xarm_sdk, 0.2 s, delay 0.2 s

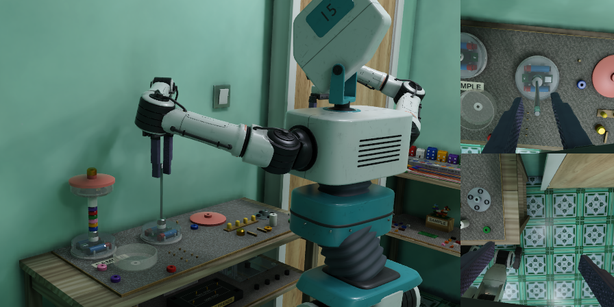R 420 -320 317, 0 0 -100, 0 -100 0, 128. L 493 316 225, 1 0 -100, 39 -92 0, 42. Base. Camera -855 1059 621, 78 -58 -21, -59 -81 3
right.set_servo_cartesian([420.2, -320.2, 316.7, -179.9, -0.1, 0.0])
right.set_gripper_position(850)
left.set_servo_cartesian([492.9, 316.1, 224.9, 179.9, -0.7, 22.8])
left.set_gripper_position(281)
base.move(0.0, 0.0, 0.0)

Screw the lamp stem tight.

right.set_servo_cartesian([420.2, -320.2, 316.6, -179.9, -0.1, 0.0])
left.set_servo_cartesian([491.7, 314.4, 163.2, 180.3, -16.5, 33.8])
base.move(-0.1, 0.0, 0.0)
